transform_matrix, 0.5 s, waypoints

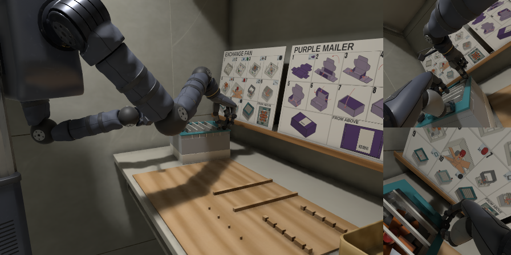R 647 -181 940, 1 0 -100, 95 -31 1, 20, tips 13 29 124, 25 63 125, 7 66 126, -9 40 63, -21 39 57. L 523 -82 945, 70 -21 -69, -66 19 -73, 11, tips 16 -29 125, 15 -66 125, 6 -44 74, -10 -40 66, -21 -40 59. Base. Camera -275 -886 1189, 71 67 -22, 69 -73 -3
right matrix: 0.311 0.950 0.007 0.647 0.950 -0.311 -0.001 -0.181 0.001 0.007 -1.000 0.940; gripper: 0.020; thumb: 0.013 0.029 0.124; index: 0.025 0.063 0.125; middle: 0.007 0.066 0.126; ring: -0.009 0.040 0.063; little: -0.021 0.039 0.057
left matrix: -0.284 -0.660 0.695 0.523 -0.959 0.191 -0.209 -0.082 0.005 -0.726 -0.687 0.945; gripper: 0.011; thumb: 0.016 -0.029 0.125; index: 0.015 -0.066 0.125; middle: 0.006 -0.044 0.074; ring: -0.010 -0.040 0.066; little: -0.021 -0.040 0.059
base: 0.000 0.000 0.000

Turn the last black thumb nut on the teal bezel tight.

right matrix: -0.584 0.812 0.001 0.648 0.812 0.584 -0.001 -0.184 -0.001 0.000 -1.000 0.939; gripper: 0.024; thumb: 0.015 0.028 0.125; index: 0.024 0.064 0.125; middle: 0.007 0.068 0.125; ring: -0.010 0.040 0.066; little: -0.021 0.039 0.060
left matrix: -0.281 -0.667 0.690 0.524 -0.960 0.196 -0.201 -0.082 -0.001 -0.719 -0.695 0.936; gripper: 0.030; thumb: 0.013 -0.009 0.126; ring: -0.010 -0.040 0.065
